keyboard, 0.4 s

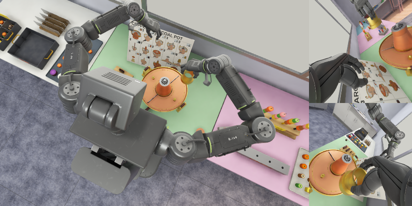R 172 856 383, 0 100 0, -87 0 48, 47, tips 13 10 104, 20 69 105, 6 70 105, -9 34 48, -18 34 43. L -4 894 627, 9 100 -2, -97 9 24, 21, tips 13 -23 105, 20 -56 106, 5 -56 105, -9 -34 55, -18 -33 50. Base. Camera 1228, 0 96 26, 100 0 0

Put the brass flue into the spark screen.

R> a84 f11 s1 q5 x15 L> a1
